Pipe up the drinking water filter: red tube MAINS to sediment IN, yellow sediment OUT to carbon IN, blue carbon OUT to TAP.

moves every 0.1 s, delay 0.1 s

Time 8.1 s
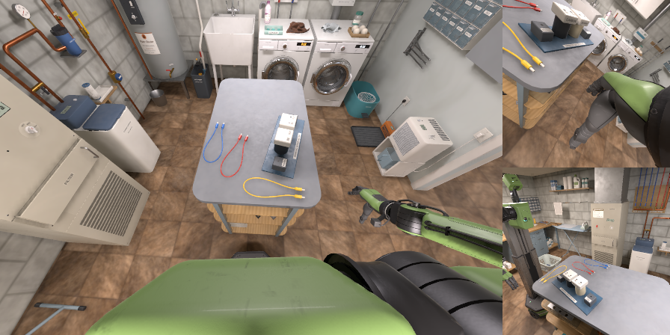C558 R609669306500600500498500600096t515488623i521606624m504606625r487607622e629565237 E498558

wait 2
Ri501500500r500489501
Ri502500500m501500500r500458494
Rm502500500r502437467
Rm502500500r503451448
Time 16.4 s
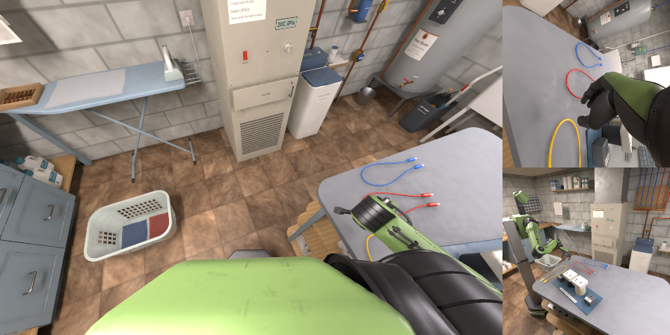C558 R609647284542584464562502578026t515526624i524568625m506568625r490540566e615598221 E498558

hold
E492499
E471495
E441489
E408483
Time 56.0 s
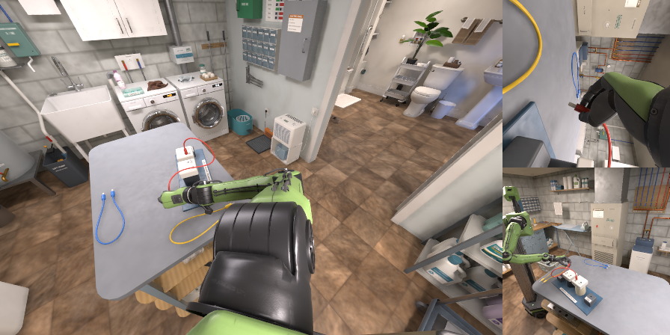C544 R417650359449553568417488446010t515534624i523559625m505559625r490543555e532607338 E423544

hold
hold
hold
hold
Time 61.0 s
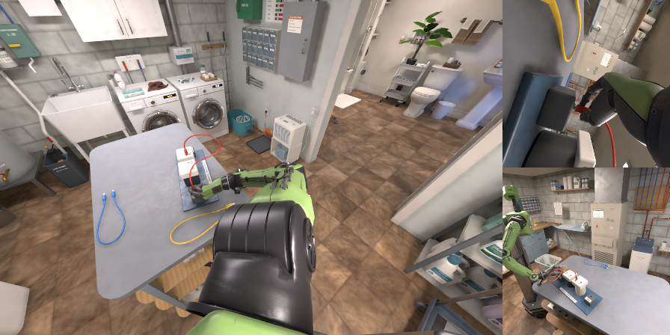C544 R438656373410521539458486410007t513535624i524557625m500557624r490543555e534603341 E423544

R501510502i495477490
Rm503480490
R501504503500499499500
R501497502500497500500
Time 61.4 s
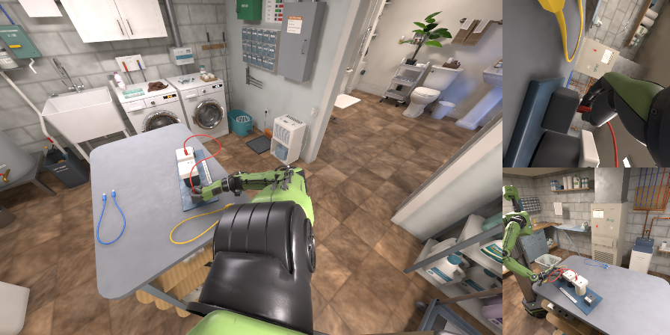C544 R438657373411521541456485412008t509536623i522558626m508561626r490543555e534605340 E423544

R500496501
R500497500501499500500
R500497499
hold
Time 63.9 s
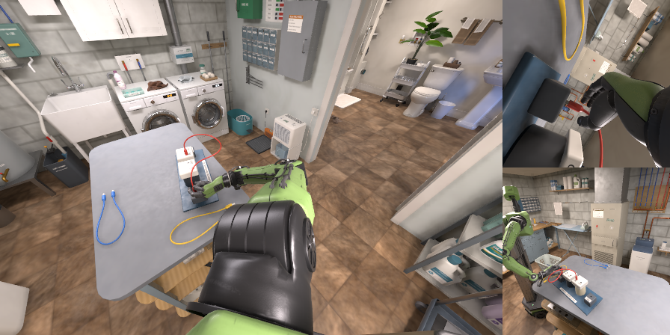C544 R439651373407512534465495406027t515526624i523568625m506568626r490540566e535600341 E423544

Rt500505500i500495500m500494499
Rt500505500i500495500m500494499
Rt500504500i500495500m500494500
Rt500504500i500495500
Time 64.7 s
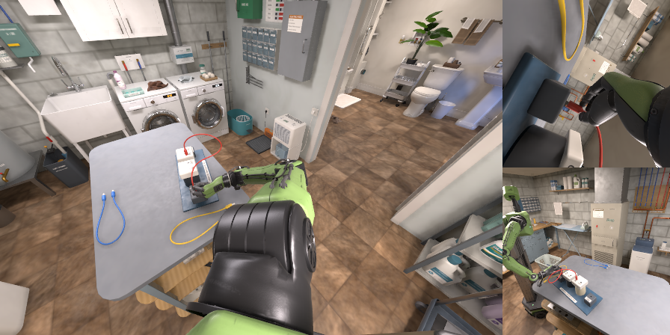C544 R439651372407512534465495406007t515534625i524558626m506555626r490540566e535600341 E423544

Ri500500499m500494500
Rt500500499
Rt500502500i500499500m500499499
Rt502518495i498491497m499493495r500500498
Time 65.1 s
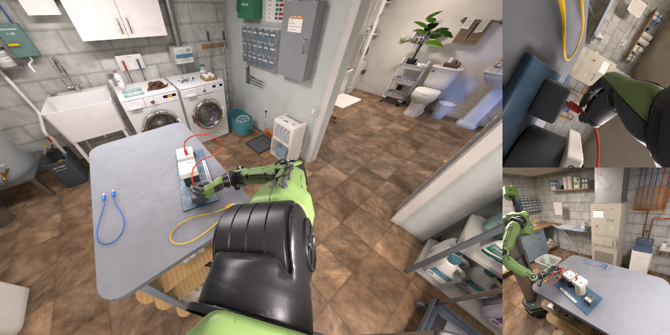C544 R439651372407512534465495406007t515532624i524558625m506551626r490540566e535600341 E423544

Rt503528489i497486495m499488492r500500497
R500500500m499487492r500500497
R500503501500502500500t504526489r500500497
R500506502500503499500t505527488i498487494m500486492r500500497
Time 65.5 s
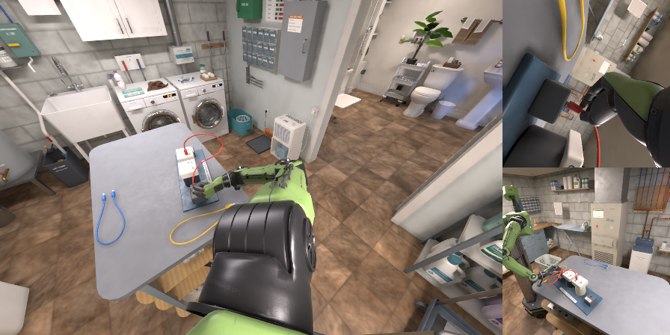C544 R439651372407512534465495406003t514536624i523556625m505551625r490540563e535600341 E423544

R501510503499505498500t505530486i498485493m499484491r500500497
R501515503499506498500t506535482i497482492m498482489r500500497
R502519504498506498500t506540478i496479490m496480487r500501497
R503521505498506497500t508544474i496477489m497478485
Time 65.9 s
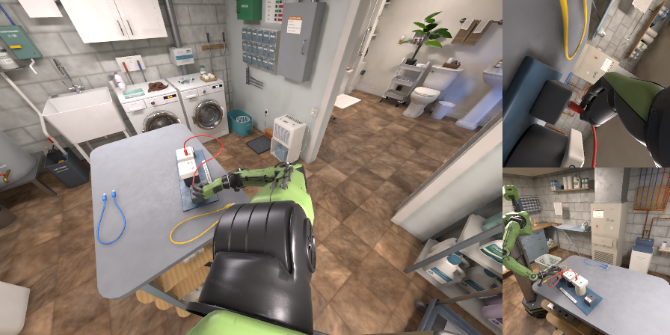C544 R438653374408511539461496408002t513536624i522556625m506550625r490541559e533602342 E423544

R497504504499500500500t510548469i496474487m497476483r500501498
R497504505499500500500m497475483r500501498
hold
Ri494474486r500501499
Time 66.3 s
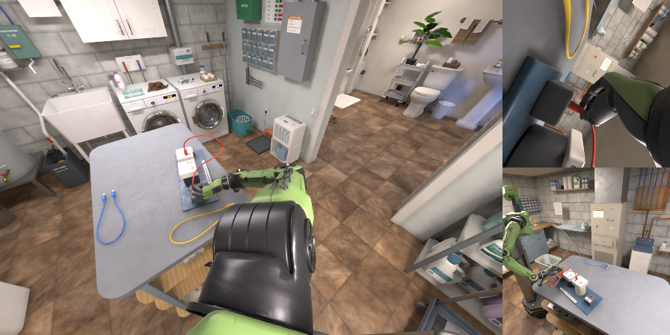C544 R437653373408510538461495408002t513536624i524556625m506550626r490542556e533603340 E423544

Ri494473486m497474482
Rt510550466i494473485m497473481
hold
hold
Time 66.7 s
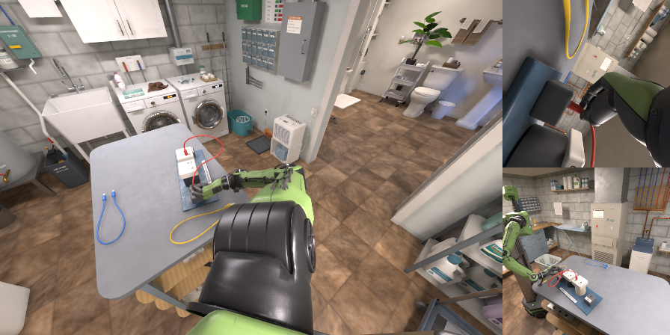C544 R437653374408510539461495408001t513536624i524556625m506550626r490543556e533604341 E423544

hold
Rt510551465i494472485
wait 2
R498506505
R499509507499503497500
R501512508498504495500
R502517509498506495500
R502522510498507495500
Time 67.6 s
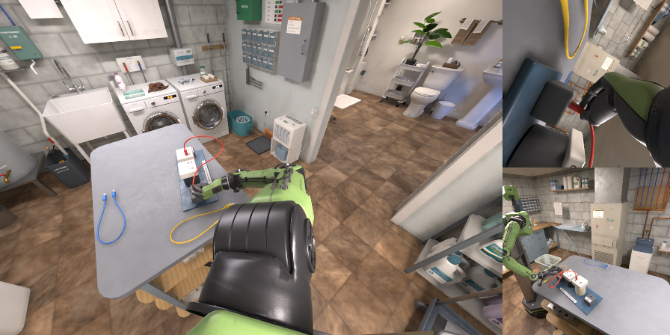C544 R437653375409512540459495409001t513536624i523556626m506550626r490543556e533604342 E423544

R496505506499500499500
R496505506499499500500
R496507507
hold
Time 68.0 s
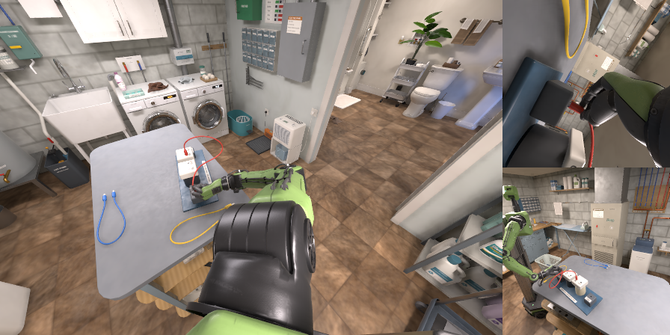C544 R437653373409510539460495409001t513536624i524556626m506550626r490543556e533604340 E423544

hold
hold
hold
hold
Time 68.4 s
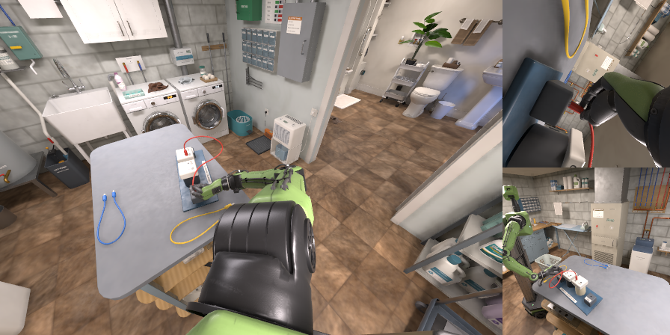C544 R437653374409511540459495409001t513536624i524556626m506550626r490543556e533604341 E423544

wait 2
Rt510551466m497473481
Rt508542476i495479489m498481486r500499502
Rt504516493i499496497m500500496r500498506
Rt502493500i500509499m500516499r500497507
Rt501489501i500511500m500518500r500498507
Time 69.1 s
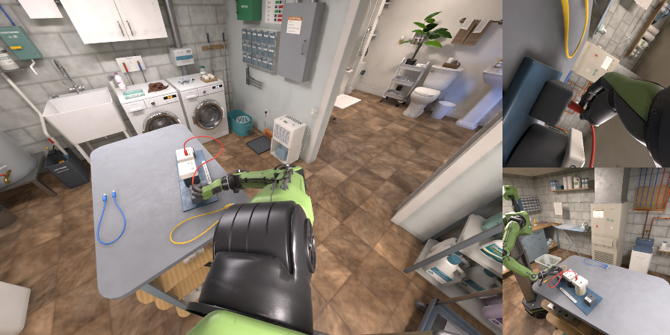C544 R437653374409510540459495409002t514537624i525557625m506551625r490542558e532604341 E423544

Rt502486502i500510501m500516501r500500505
Rt501492501i499506501m500506501
Rt500498500i499501500m501500500
Rt500501500m500498500
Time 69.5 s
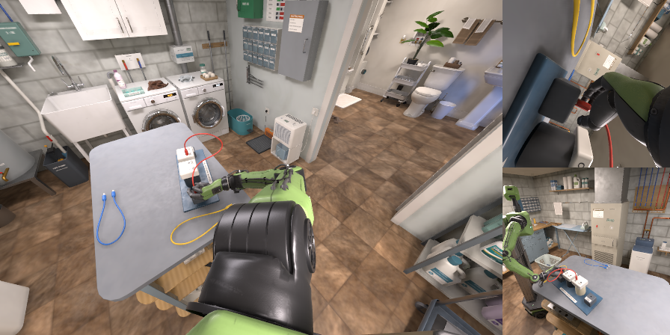C544 R438655374410512541458495409030t515525625i524569626m506570625r490540566e535604338 E423544

R501499500500499499500
R501499501i500499500
R502498500499499499500
R503498500499499500500
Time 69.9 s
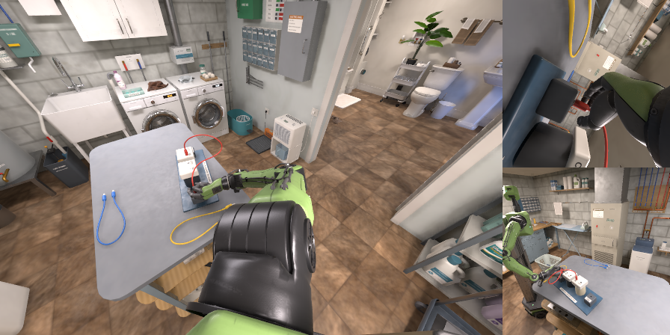C544 R438654374409513540459495409028t515525625i524568625m506568625r490541566e534603339 E423544

R502498500500499500500
hold
R500500500
hold
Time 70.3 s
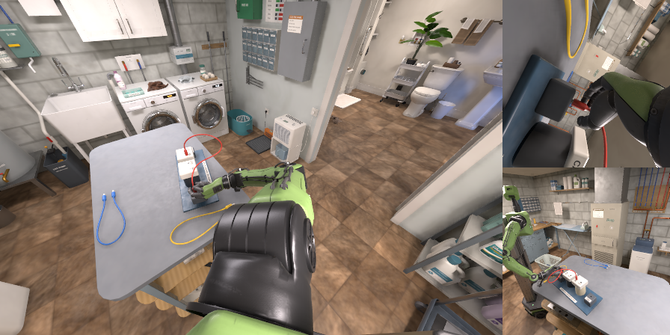C544 R438654374409514539460495409027t515525625i524568625m506568625r490541566e534602340 E423544

hold
hold
R500500499
hold
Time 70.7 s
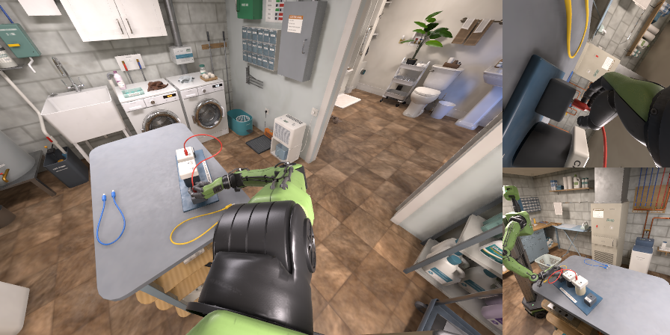C544 R439654374409513539460495408027t515525625i524568625m506568625r490541566e534602340 E423544

hold
R500500497
R499500495
hold
R500499499500500500500
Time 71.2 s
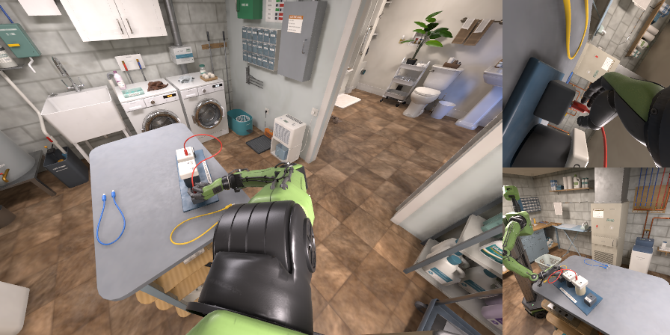C544 R438654373409513539461495408027t515525625i524568625m506568625r490541566e535603340 E423544

R501498500500499500500
R502496500500498500500
R502495499500497500500
R502495499
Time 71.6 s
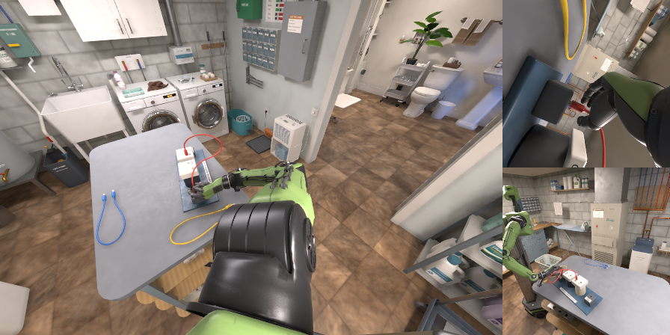C544 R439653373408513537462494407027t515525625i524568625m506568625r490541566e535602340 E423544

hold
R500499500501499500500
hold
R500500500500500500500
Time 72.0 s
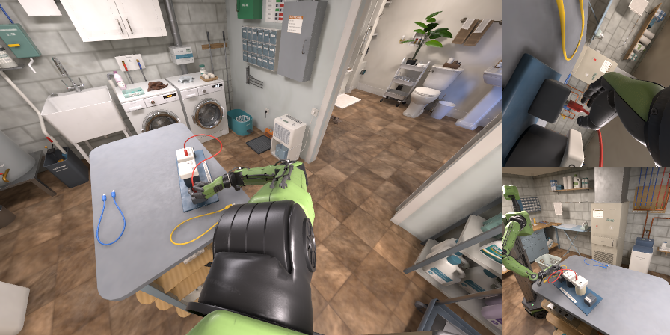C544 R439652373407513535464495407027t515525625i524568625m506568625r490541566e535600341 E423544

Rt500505500i500496500m500496500
Ri500495500m500495500
Rt500505500i500495500m500495500
Rt500505500i500495500m500495500
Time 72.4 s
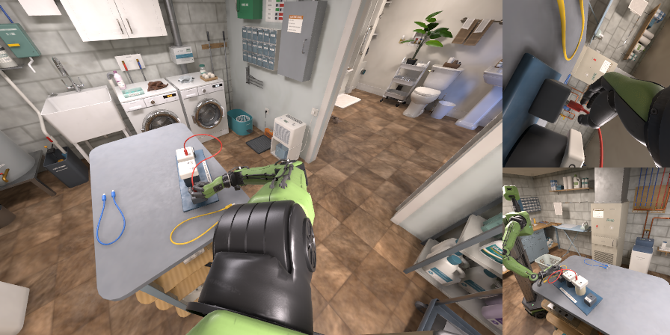C544 R439652373407513535464495407019t515530625i524564625m506564625r490541566e535600341 E423544

Rt500505500i500495500m500495500
Rt500505500i500494500m500495500
Rt500505500i500499500m500495500
Rt500503500m500495500
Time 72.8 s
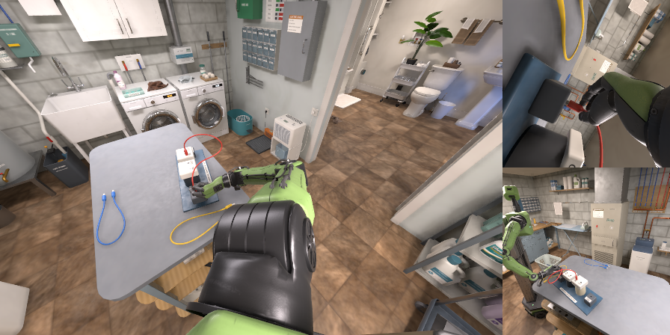C544 R439652373407513535464495407009t515535625i524559626m506558625r490541566e535601341 E423544

Rt500500499m500495499
Rm500495499
Rm500495500
Rm500495500
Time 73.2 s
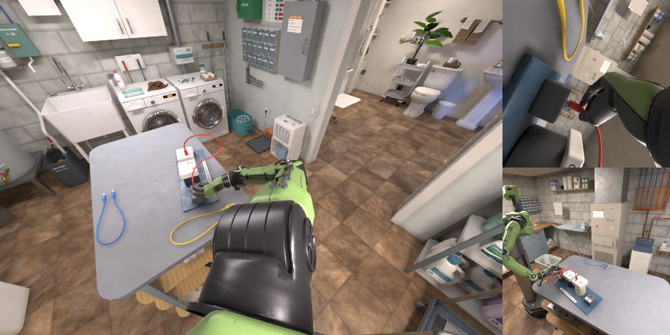C544 R439652373407513535464495407007t515535624i524560626m506554625r490541566e535601341 E423544

Rm500494499
Rt501509498i499494498m500495497
Rt503528488i497485494m498487491r500500498
Rt506544474i495477489m497478484r500500497
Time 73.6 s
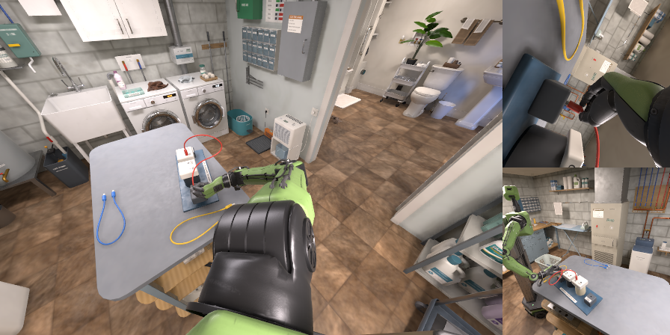C544 R439652373407513535464495407006t515534624i524558625m507551626r490541566e535601341 E423544

R500501500t507546471i495476488m495476484r500500497
R501506501500503500500t508549467i494474487m494474483r500500497
R501512503500505500500m496474482r500500497
R502517504499507498500t509549466i494474486m496473481r500500497
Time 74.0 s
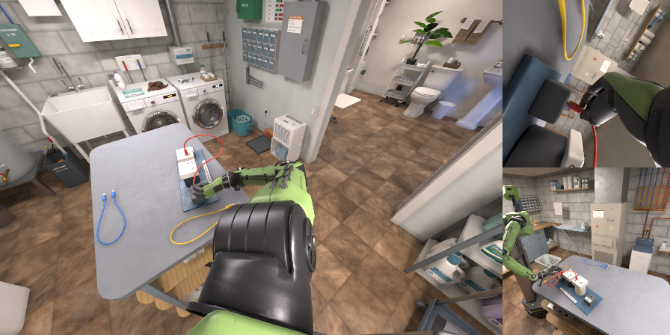C544 R439652373408512536463495407001t514537623i523556625m507551625r490541562e534601341 E423544

R502522505498508497500i495473486r500500497
R503526507498508496500t510550466r500501497
R503526509498508496500
R496505506499500500500
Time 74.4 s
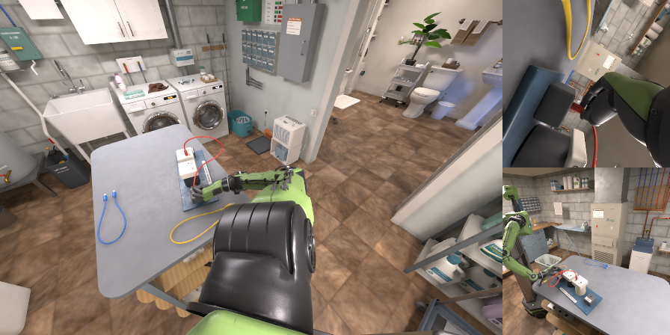C543 R437655375410511543456496410002t513537623i523557625m506551626r490541558e532605342 E423544

Rm497473481r500501498
R496505506499499499500
hold
hold
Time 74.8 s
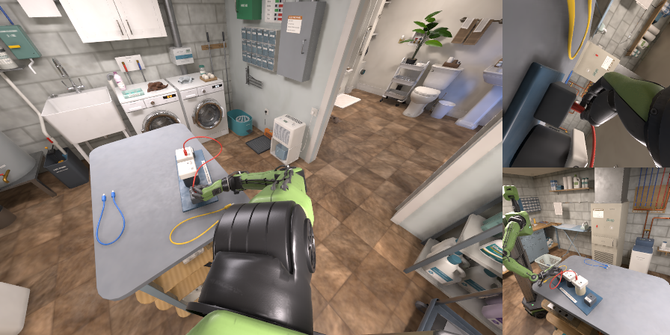C544 R437654373409511541459495409002t513537623i523557625m506551626r490542556e533605340 E423544

hold
hold
hold
hold
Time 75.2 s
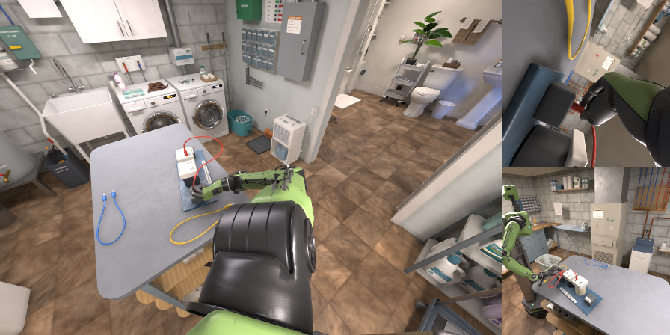C544 R437654374409511541459495409002t513537623i523557625m506551626r490542556e533605340 E423544

hold
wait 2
Rt510548468i495473486m497475482r500501500
Rt506532484i497485493m499487491r500499503
Rt503506498i500501499m500506498r500499507
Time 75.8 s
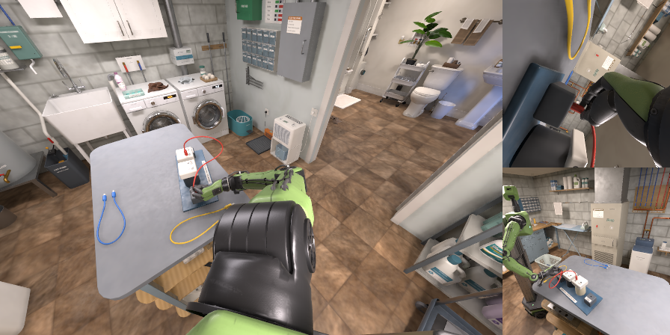C544 R437654374409511541459495409002t513537623i523557625m506551625r490543556e533605340 E423544

R497505505t502491501i501509500m501515500r500500507
Rt502488501i501509500m502515500r500499506
Rt503487502i501507500m501512501r500499504
Rt501495500i500503500m500504500
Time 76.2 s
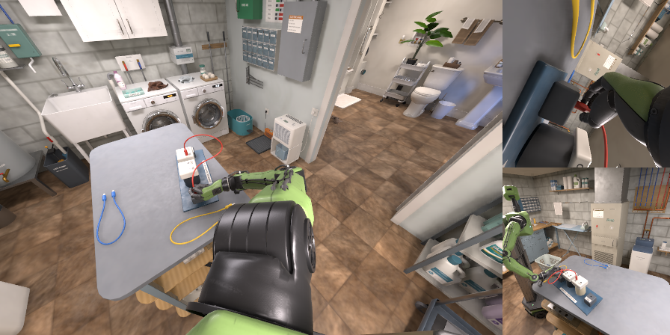C544 R438656374410512542457495410019t515531624i524565625m506564625r490542563e535605338 E423544

R502498498t500500501i500499500m500499500r500499501
R504499499501499501500t500502500
R509499498502496504500i500499500
R513496496504494508500
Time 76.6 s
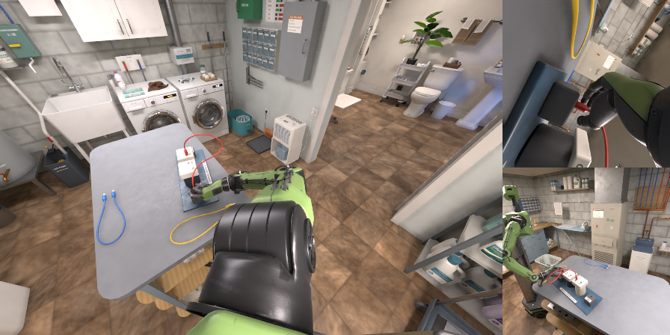C544 R438655374410511541458495409025t515526625i524567625m507567625r490540566e534605339 E423544

R515491494508493516500
R511484492508493518500
R500479490503492511500
R487480489497493500500
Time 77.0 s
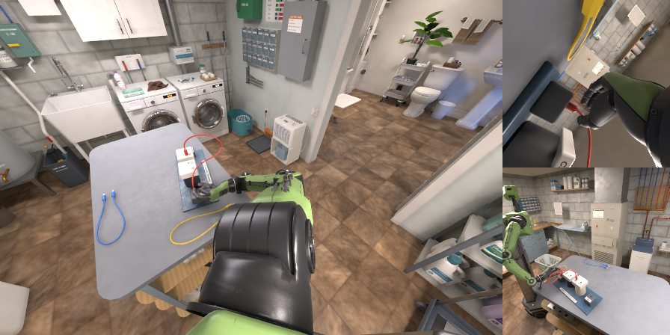C544 R444651371406490532468497405024t515527625i524566625m507567625r490540566e533608336 E423544

R474489484489496488500
R466498479483502480500
R466504478481507479500
R467507480482512482500t501505499
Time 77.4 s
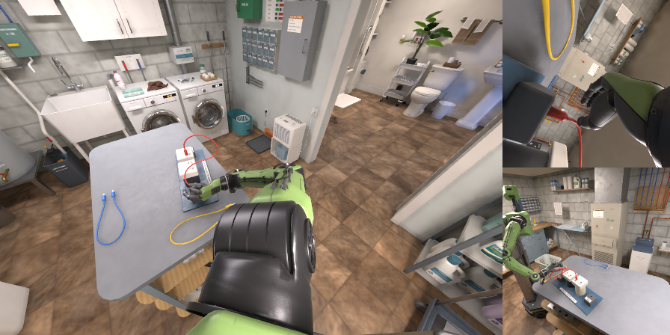C544 R434647364404506528471487405028t514523625i524566625m507567625r490540566e534603340 E423544

R471509484482516484500t500502500
R476509487482519486500
R481509489482521487500
R485507490482522488500
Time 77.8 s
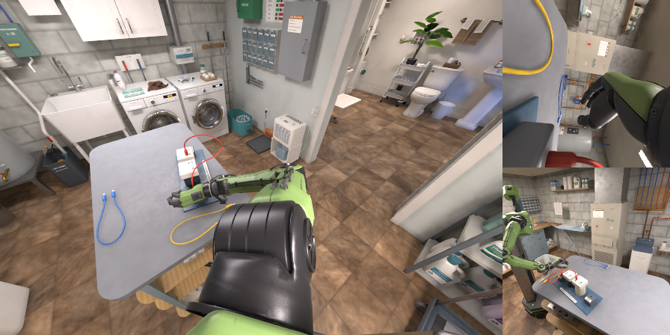C544 R422652358417538542447472420024t515527625i524566625m507567625r490540566e535604339 E423544

R488507491482522489500t500499500
R492506491483523491500
R496504491483524492500
R500502490483524492500
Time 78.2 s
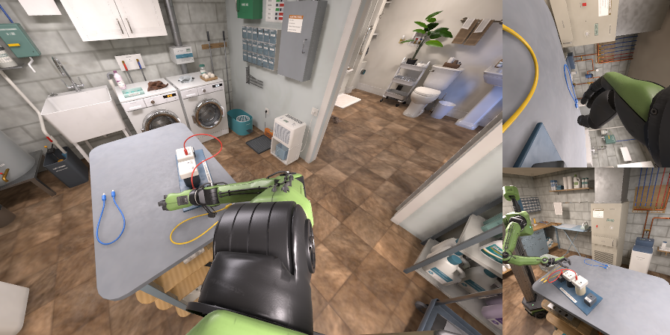C544 R418655354441562552420465451024t515527625i524566625m507567625r490540566e534610335 E423544

R504502490483524492500
R507502489483525493500
R509501487483525493500
R513500486484525494500
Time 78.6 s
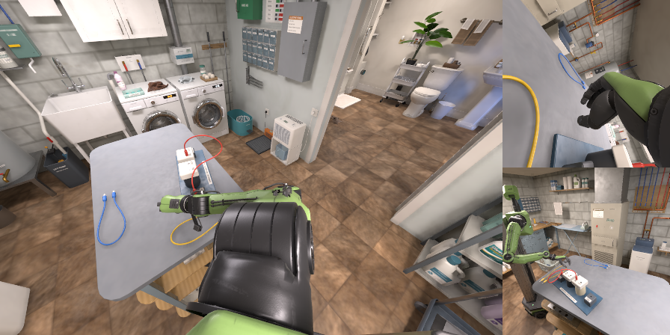C544 R420658350467580550406467491025t515527625i524566625m507567625r490540566e531617329 E423544

R515499485485524494500
R516499486487521494500
R513498488491516495500
R509499492494511497500
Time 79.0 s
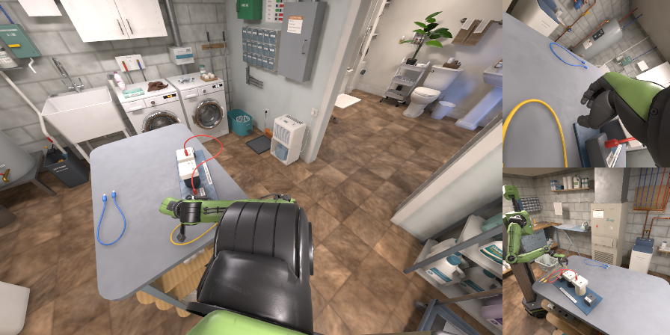C544 R425658344488591539407476527025t515527625i524567625m507567625r490540566e528623323 E423544

R505499496
hold
R500500500
hold
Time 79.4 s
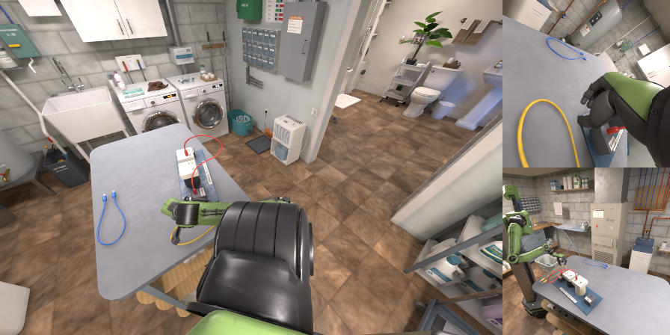C544 R429657341496594532410482540025t515527625i524567625m507567625r490540566e527625322 E423544

hold
hold
R500500500 B500500493
B500500479
R501500501500501500500 B500500461
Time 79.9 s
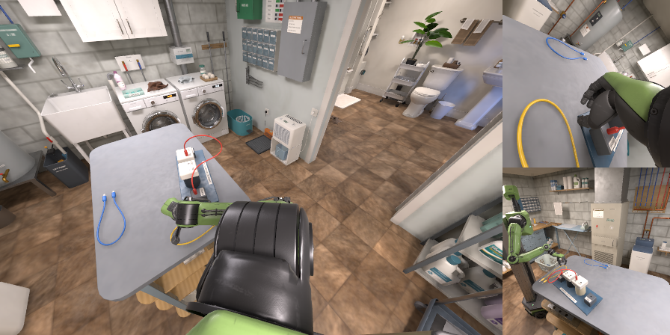C544 R429657341496594533410482540025t515527625i524567625m507567625r490540566e527625321 E423544

B500500446
B500500436
R501500500 B500500432
B500500433
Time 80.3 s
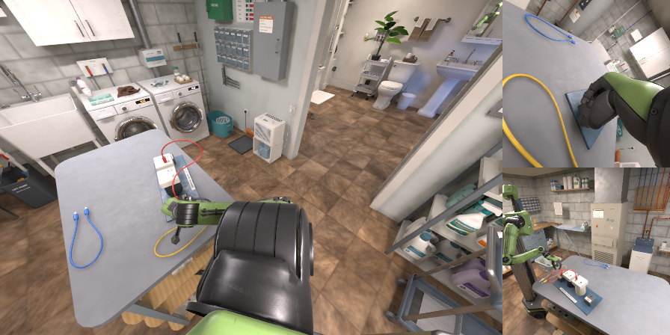C544 R429657341496595532410482541025t515527625i524567625m507567625r490540566e526625321 E423544

B500500439
B500500449
B500500464
B500500481
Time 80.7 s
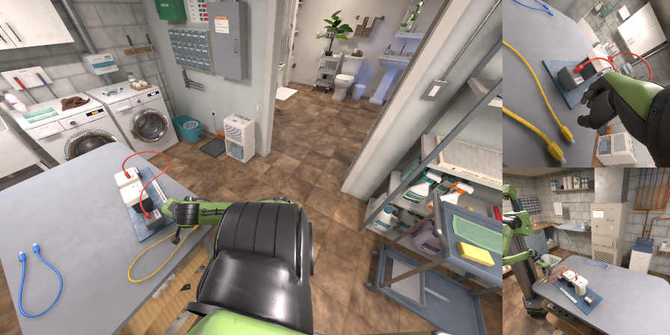C544 R429658341496595532410482541025t515527625i524567625m507567625r490540566e528625321 E423544

R499500499
R498500499
hold
hold
